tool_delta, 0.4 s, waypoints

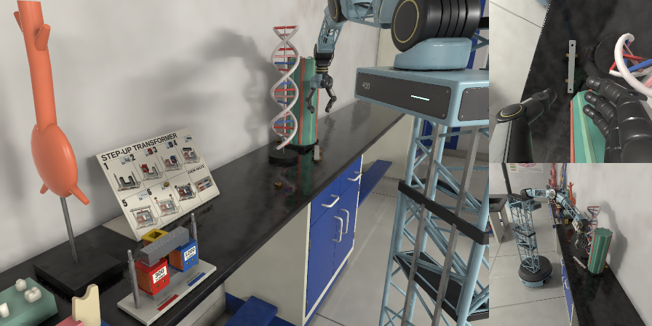R 384 335 1748, 0 100 1, -98 0 21, 51, tips 0 -39 176, 30 37 178, 0 36 178, -30 37 178. Base. Camera 594, -1 34 94, 100 2 0

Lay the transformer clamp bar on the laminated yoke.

R500500602500500500501t500499500i500500500m500500500r500500500
